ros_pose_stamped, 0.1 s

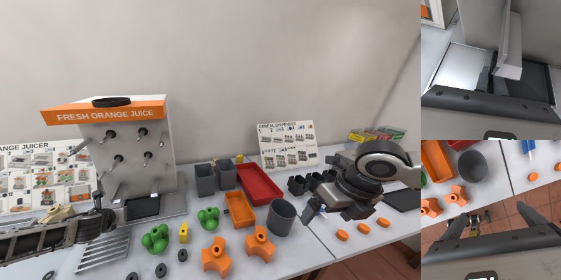R 355 -340 195, 16 0 -99, 1 -100 0, 110. L 566 321 33, 76 9 -64, 13 -99 1, 13. Base. Camera 132 -8 543, 90 -8 -42, -9 -100 0
right_pose: {position: {x: 0.3549, y: -0.3402, z: 0.1949}, orientation: {x: 0.997, y: 0.003, z: 0.079, w: 0.001}}
right_gripper: {position: 0.1100}
left_pose: {position: {x: 0.5655, y: 0.3205, z: 0.0329}, orientation: {x: -0.903, y: -0.064, z: -0.424, w: 0.022}}
left_gripper: {position: 0.0129}
base: {forward: 0.0000, left: 0.0000, turn_left: 0.000}

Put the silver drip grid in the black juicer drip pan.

left_pose: {position: {x: 0.5559, y: 0.3194, z: 0.0429}, orientation: {x: -0.903, y: -0.064, z: -0.424, w: 0.022}}
base: {forward: -0.0001, left: 0.0000, turn_left: 0.000}
